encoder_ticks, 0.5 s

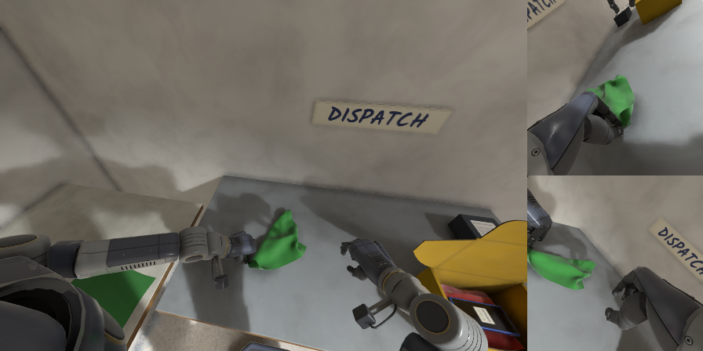R joints 55 -20 -35 138 26 -79 -44, 378 -169 170, 31 9 -95, 88 37 32, 14, tips 14 27 124, 15 68 125, 6 43 74, -10 40 66, -21 39 60. L joints 67 69 -123 114 43 -31 17, 381 116 56, 5 -5 -100, -64 77 -7, 0, tips 15 -38 125, 17 -53 126, 6 -45 63, -10 -43 56, -22 -42 51. Torso joints 619. Base. Head 10 42. Camera 115 16 687, 73 13 -67, 17 -98 0
2676,1816,1653,3615,2347,1144,1542,14,14,27,124,15,68,125,6,43,74,-10,40,66,-21,39,60,2809,2835,643,3345,2540,1697,2243,0,15,-38,125,17,-53,126,6,-45,63,-10,-43,56,-22,-42,51,619,0,0,2048,2162,2527

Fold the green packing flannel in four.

2676,1817,1652,3614,2347,1144,1542,14,15,27,124,15,67,125,7,43,74,-10,40,65,-21,39,60,2882,2821,586,3369,2495,1693,2246,0,16,-53,120,19,-38,120,6,-45,63,-11,-43,56,-22,-42,51,619,0,0,2048,2162,2527
